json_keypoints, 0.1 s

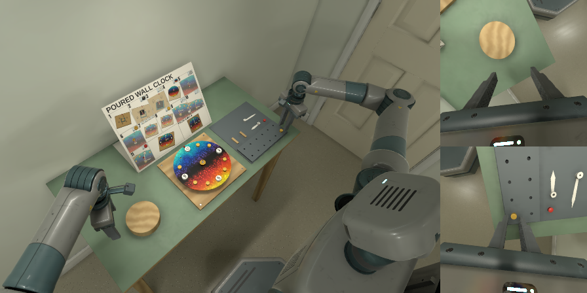R 482 -530 43, 0 0 -100, 96 -30 0, 25. L 586 285 155, 0 0 -100, -90 44 0, 80. Base. Camera 198 318 980, 35 -47 -81, -73 -68 8
{"right": {"points": [482.3, -529.9, 162.8, 460.1, -523.0, 42.9, 503.5, -536.4, 42.7]}, "left": {"points": [585.9, 284.7, 274.9, 540.8, 306.5, 154.9, 630.8, 262.8, 154.9]}, "base": [0.0, 0.0, 0.000]}

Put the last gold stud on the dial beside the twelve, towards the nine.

{"right": {"points": [483.1, -528.0, 162.6, 461.0, -521.4, 42.6, 504.4, -534.9, 42.5]}, "left": {"points": [585.8, 284.9, 275.1, 540.8, 306.5, 155.1, 630.8, 262.8, 155.2]}, "base": [0.0, 0.1, 0.000]}
